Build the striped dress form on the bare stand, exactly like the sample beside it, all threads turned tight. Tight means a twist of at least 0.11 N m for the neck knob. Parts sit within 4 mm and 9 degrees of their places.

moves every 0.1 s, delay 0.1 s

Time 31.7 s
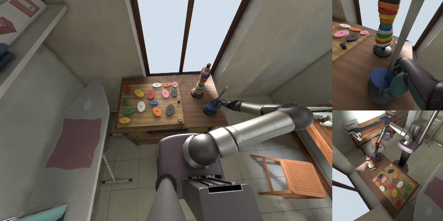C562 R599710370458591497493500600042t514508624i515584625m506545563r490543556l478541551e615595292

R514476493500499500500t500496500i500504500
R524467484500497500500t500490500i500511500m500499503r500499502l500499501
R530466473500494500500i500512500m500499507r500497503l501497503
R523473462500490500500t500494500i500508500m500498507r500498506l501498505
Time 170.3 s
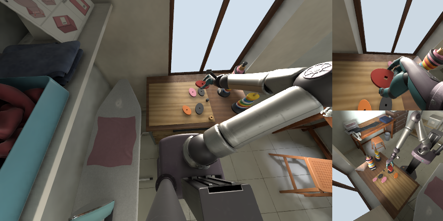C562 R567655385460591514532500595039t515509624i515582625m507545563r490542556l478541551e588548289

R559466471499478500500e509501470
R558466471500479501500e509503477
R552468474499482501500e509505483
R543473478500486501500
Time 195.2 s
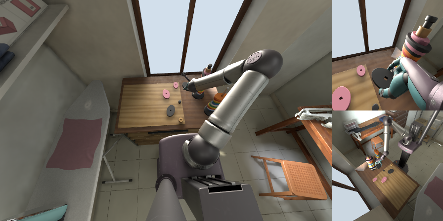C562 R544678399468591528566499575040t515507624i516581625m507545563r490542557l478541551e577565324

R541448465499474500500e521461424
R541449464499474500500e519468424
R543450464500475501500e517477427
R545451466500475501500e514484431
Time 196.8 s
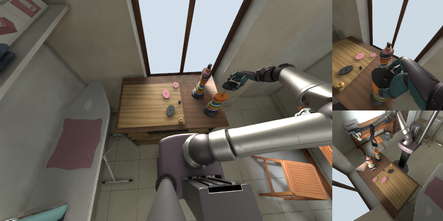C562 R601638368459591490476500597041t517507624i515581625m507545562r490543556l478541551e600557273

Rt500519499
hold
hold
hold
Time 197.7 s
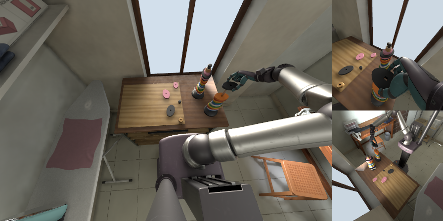C562 R601638368459591490476500597041t516507625i515580625m507545562r490543556l478541551e600557273

R498500501500498500500
R498502502500497500500
R498508503
R499514501500498500500
R499520500
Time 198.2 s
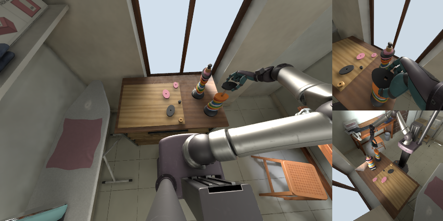C562 R601639369459591489474500597041t516507625i515580625m507545562r490543556l478541551e601558274

R499524499
R498534499
R498543499
R499546499
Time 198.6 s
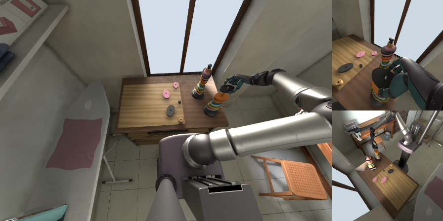C562 R601649369459591489473500596041t516507625i515580625m507545562r490543556l478541551e604562276

R499543499
R499534499
R499525499
R499514499t500519499
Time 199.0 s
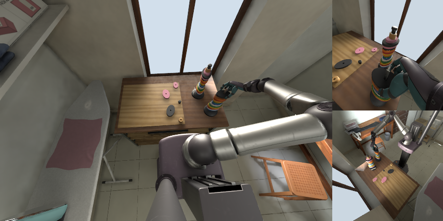C562 R601662369459590488473500596041t516507625i515580625m507545562r490543556l478541551e609570278

hold
hold
hold
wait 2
R499500499t500514499i501487498
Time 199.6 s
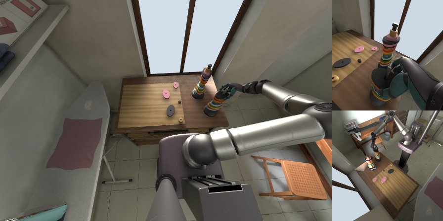C562 R601665369459591489473500596041t515507625i515581625m507545562r490543556l478541551e610572279

R499498499t500505500i500495500
R501486500500502500500t500499500i500501500
R504470502500505500500t500497500i500503500
R504454504500511500500t500495500i500505500
R500446505500516500500t500489500i500514500m500499505r500498504l500500503
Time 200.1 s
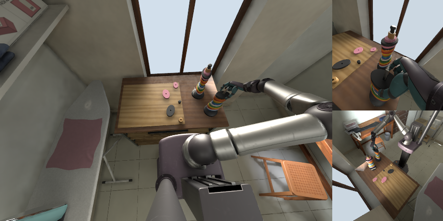C562 R602658370458590491478500598046t515504625i515584625m507545562r490543556l478541551e607567277

R489449506500520500500t500494500i500511500m500498507r500499504l500499503
R476459508500522500500t500498500m500499508r500498507l501498506
R459473512500523500500m500500506l500499504
R446486515500524500500m500500505r500500504l500500503
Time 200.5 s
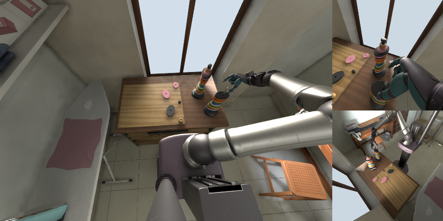C562 R596643373458591501502500600056t515498625i515595625m507544571r490540562l478540556e597553273

R436499517500523500500r500500502l500500502
R433508517500522500500r500500502
R433516518500522500500r500500502
R435522518500522500500l501500501
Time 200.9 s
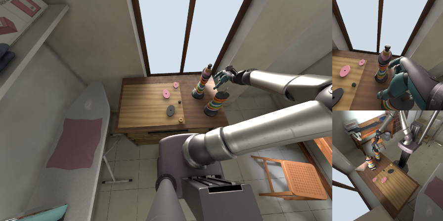C562 R575645380459590511528501596056t515498625i515595625m507543574r490540565l478540558e585543279

R437527519501522500500r500500501
R439531520501522499500
R441534520501522499500l500499501
R443536520500522499500
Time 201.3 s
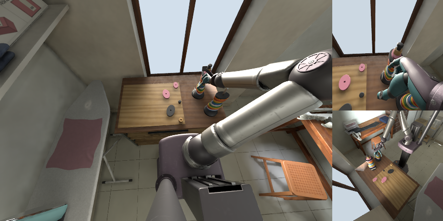C562 R555655387463590522551500586056t515498625i515595625m507543574r490540566l479539559e575541296

R445539520500522499500
R446541520500522499500
R446543520500521499500
R447544519500521499500e467544565
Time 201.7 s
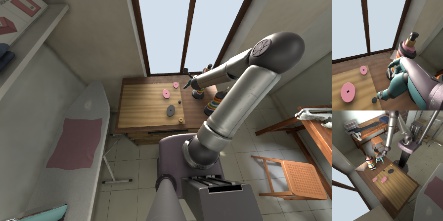C562 R537668395470590530571500571056t515498625i515595625m507543574r490540566l478539560e563549318

R448546519500520499500e465550562
R449547518500520500500e462554557
R450548518500519500500e458557552
R452549518500519500500
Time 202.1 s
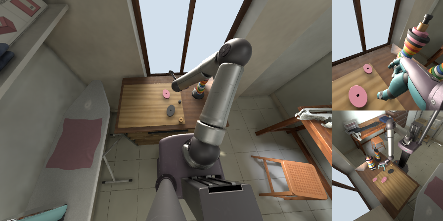C562 R520683401477590536585500553056t515498625i515595625m507543574r490540566l478539560e551566337

R453551518500518500500
R455553517500517500500
R459554516500516500500
R463554514500514500500
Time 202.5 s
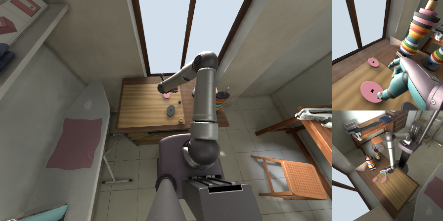C562 R505701408485591540594500534056t515498625i515595625m507543574r490540566l478539560e536587349

R473549510500510500500
R483540506500506500500
R492525503
hold
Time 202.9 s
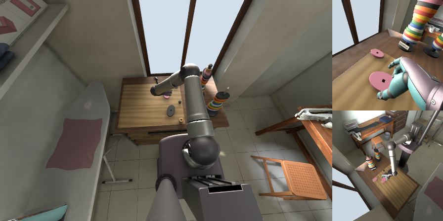C562 R498716411489591540597500525056t515498625i515595625m507543574r490540566l478539560e527602352

R500503500501501500500
hold
hold
hold
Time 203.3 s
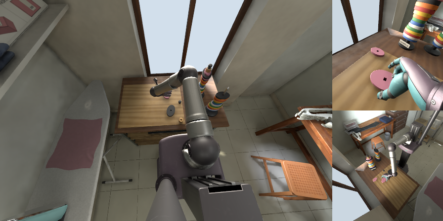C562 R498717411490591541597500524056t515498625i515595625m507543574r490540566l478539560e526604352

R501508500t500504500i500495500
R501516501
R501519501i500495500
R501514500t500503500i501494500
R502507499t500503499i501499500
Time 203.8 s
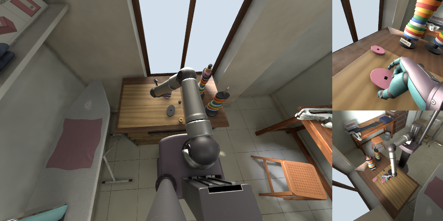C562 R498721411490591541597500525049t515502625i515590625m507543574r490540566l478539560e524608352

Rt500503500i500501500
Rt500504500
Rt500505500
hold
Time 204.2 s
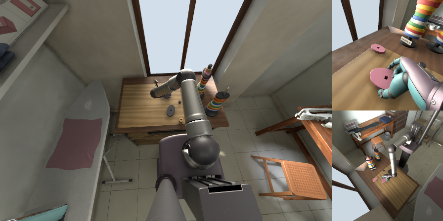C562 R498723411490591541597500525046t515506625i515589625m507543574r490540566l478539560e524609352

R501500499t499504500
Rt499500500i500498500
Rt500507500i501491500m500500499r500500499l501501499
Rt500514499i501484500m500500497r500500497l501500497
R502497499t500518499i501482500
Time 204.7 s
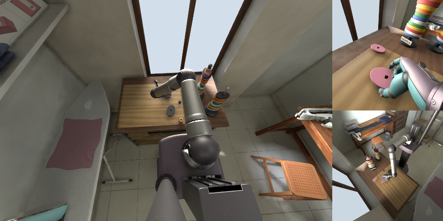C562 R498723411490591541597500524042t516508624i515588625m507543574r490540566l479539559e524609352

R505486498t500519499m500500497r500500497l501500497
R510472496t501520498i501482499m500500497r500500497l501500497
R521457491m500500497
R532449485m500500497r500500497l500500498
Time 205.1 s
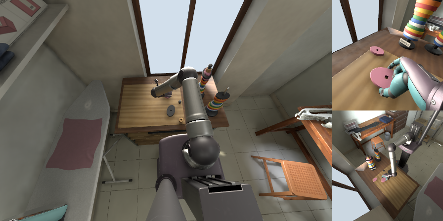C562 R500718411490591541597500524041t515510625i515587626m507544569r490540562l479539555e526605352

R543447481t501518498m500500497r500500497l500500498e540445489
R549449479
R551451478499498500500m500500497r500501497l500501498
R552452477499496500500
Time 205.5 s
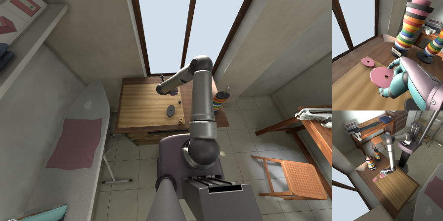C562 R513701405490590541597500525041t515510625i515587626m507544566r490540559l479539553e537588349

R551451477500492500500
R551450477500490500500m500501498r500501499l500501499
R550449478500488500500
R549448478500486500500
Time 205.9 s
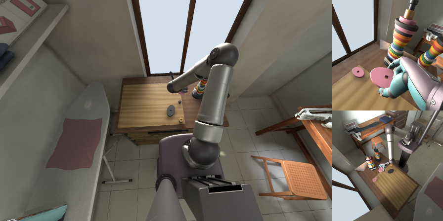C562 R530684398486591540594500533041t515510624i515587626m507544563r490541557l478541551e551569339

R549448479500484500500r499501499l500501500e532446440
R548448479500482500500e527449434
R549448479500480500500e521452429
R549449478500478500500
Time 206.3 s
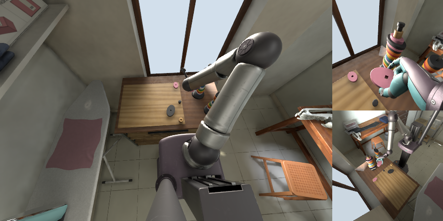C562 R547665391478590536585500553041t515510624i515587626m507545563r490542556l478542551e563546314

R548452478500476500500
R546456479500475500500
R543461480500475500500
R541466481500475500500
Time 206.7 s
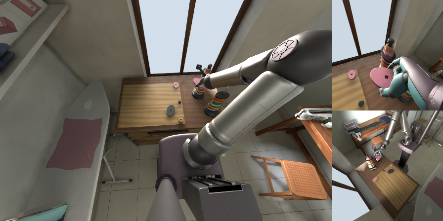C562 R561652385470590530570500571041t515510624i515587626m507545563r490542556l478542551e565537297

R539470482500475500500
R538473483500475500500
R537476484500474500500
R537478484500474500500e529513471
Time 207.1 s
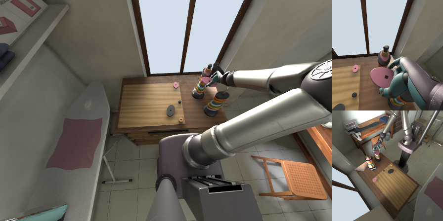C562 R574641379462591518543500590041t515510624i515587626m507545563r490542556l478542551e576537277

R538482484500475500500
R540485484500475500500
R543491484500475500500
R545496483500476501500
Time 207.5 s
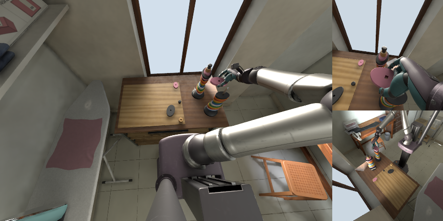C562 R585636374459591508519500598041t515510624i515587626m507545563r490542556l478542551e583541272

R543503484500479501500
R537506487500484501500
R523506491500490500500
Rt502519498r500501500
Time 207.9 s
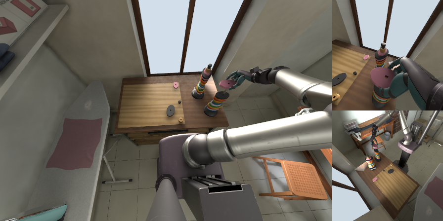C562 R599637369457590498496500600041t515510624i515587626m507545563r490542556l478542551e594549270

R502501498
hold
hold
hold
hold
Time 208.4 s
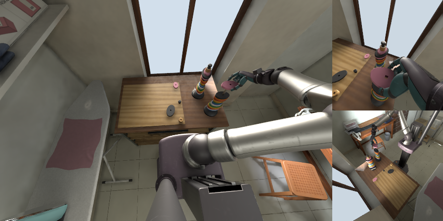C562 R601638368458591497494500600041t516510625i515587626m507545563r490543556l478542551e596552271

R498505498
R498511498
R498517497
R499521498
R499528499
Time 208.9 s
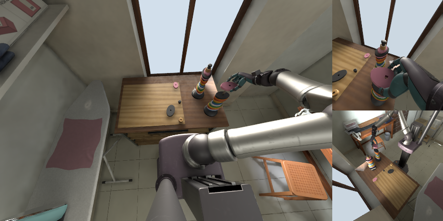C562 R601642368458591497494500600041t516510625i515587626m507545563r490543556l478542551e598554271

R499535499
R499539499
R499538499
R499532499
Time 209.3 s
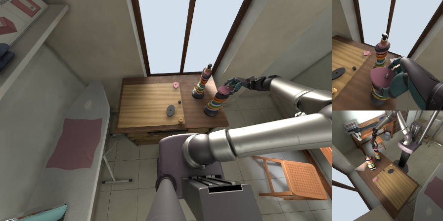C562 R601651368458591497494500600041t516510625i515587626m507545563r490543556l478542551e602558272

R499524499
R499514499500500500500
hold
hold
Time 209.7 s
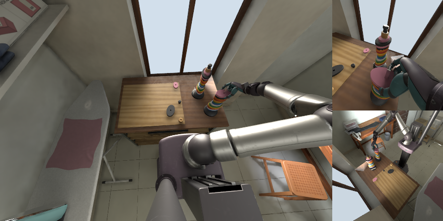C562 R601661368457590497494500600041t516510625i515587626m507545563r490543556l478542551e606564274

R499500499
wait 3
Rt501514499i501486500
R499497499t500505500i500495500
R502485501500498500500t500499500i500501500
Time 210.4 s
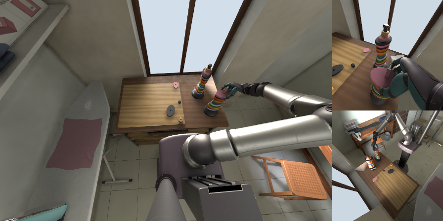C562 R601661368457590497494500600041t516510625i515587626m507545563r490543556l478542551e606564274

R504471503500495500500t500497500i500503500
R502459508500490500500t500495500i500505500
R495457510500484500500t499486500i500511500m500499505r500498503l501498502
R481465510500480500500t499488500i500507500m500498507r500497504l500499503
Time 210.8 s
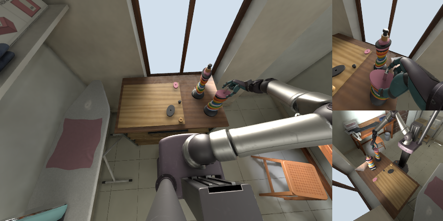C562 R602652369458590494487500599048t516505625i515592626m507545563r490543556l478542551e603561276

R465477506500477500500t499493500m500498507r500499505l501498506
R448492501500477500500m500500506r500500503l500500504
R437504497500477500500m500501505r500500502l500500502
R431516495500478500500r500500502l500500502
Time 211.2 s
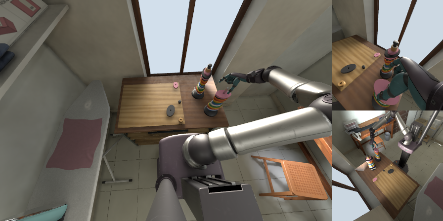C562 R593645371460591485465500594060t515495625i515598626m507542571r490541561l478540556e602559279

R431524494500479500500r500500502
R433532494500479500500r500500502
R436537495500480500500r500500502l501500501
R438541496500480500500r500500502
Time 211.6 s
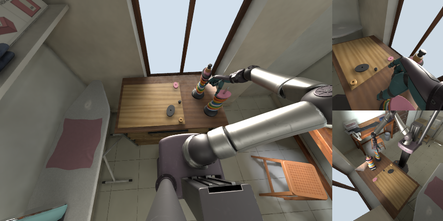C562 R571652369465591476443500582060t515496625i515598626m507543574r490541564l478540558e601561286

R440543497501481500500
R441545496501481500500l500499501
R443546497501482500500
R444547497500482500500e496537546
